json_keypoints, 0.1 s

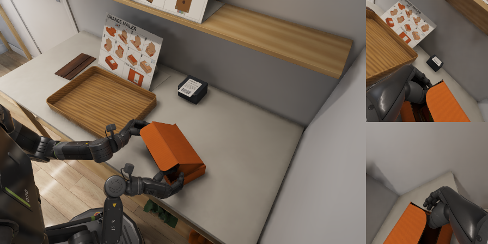R 479 -84 125, 89 34 -30, 33 -94 -10, 15, tips 14 32 124, 21 63 125, 5 61 125, -13 61 121, -27 60 109. L 482 143 123, 90 -31 -30, -30 -95 9, 0, tips 15 -38 124, 22 -52 126, 3 -53 125, -12 -56 121, -27 -50 109. Base. Camera 308 -417 894, 31 54 -78, 87 -49 1
{"right": {"points": [372.2, -125.5, 161.6, 473.2, -68.0, 127.0, 484.7, -100.9, 123.5], "thumb": [14.4, 32.1, 124.1], "index": [20.7, 62.9, 124.7], "middle": [4.6, 61.5, 124.6], "ring": [-12.5, 61.4, 121.2], "little": [-27.0, 60.2, 109.1]}, "left": {"points": [373.7, 181.1, 159.7, 478.7, 134.0, 124.3, 484.6, 152.9, 122.4], "thumb": [15.1, -38.3, 124.1], "index": [21.9, -52.2, 125.5], "middle": [3.5, -53.5, 124.6], "ring": [-11.8, -55.7, 120.6], "little": [-27.1, -50.5, 109.5]}, "base": [0.0, 0.0, 0.000]}

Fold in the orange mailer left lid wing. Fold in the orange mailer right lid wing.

{"right": {"points": [352.2, -140.5, 172.6, 449.7, -77.4, 135.6, 464.3, -116.4, 131.4], "thumb": [15.4, 28.1, 124.1], "index": [20.7, 65.5, 125.0], "middle": [4.6, 64.9, 124.6], "ring": [-12.5, 65.6, 121.7], "little": [-27.0, 68.2, 109.1]}, "left": {"points": [374.5, 180.1, 158.7, 479.0, 132.5, 122.5, 485.1, 151.4, 120.6], "thumb": [17.3, -51.1, 119.3], "index": [20.4, -42.7, 121.7], "middle": [3.8, -50.1, 123.0], "ring": [-11.8, -55.7, 120.5], "little": [-27.0, -51.2, 109.4]}}
